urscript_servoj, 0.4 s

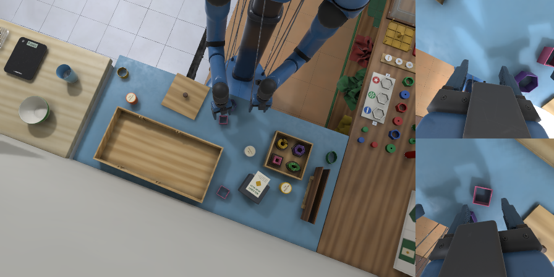R joints -15 -6 122 4 -102 -14, 422 -106 76, 23 13 -96, 51 -86 0, 70. L joints -33 -12 127 -8 -105 42, 351 75 66, 21 2 -98, 21 -98 3, 69. Torso joints 731. Base. Camera 756 -116 1371, -15 -3 -99, -21 98 0
servoj([-0.2677, -0.0962, 2.1379, 0.0697, -1.7829, -0.2410]) # right
rq_move(65) # right
servoj([-0.5697, -0.2022, 2.2129, -0.1311, -1.8390, 0.7348]) # left
rq_move(67) # left
set_torso([0.731])
set_base([0.000, 0.000, 0.0000])

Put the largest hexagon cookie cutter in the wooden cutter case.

servoj([0.0617, -0.1947, 2.2241, 0.1237, -1.7968, -0.4475]) # right
servoj([-0.7847, -0.1076, 2.1037, -0.1423, -1.7936, 0.6297]) # left
set_base([0.000, 0.000, -0.0001])
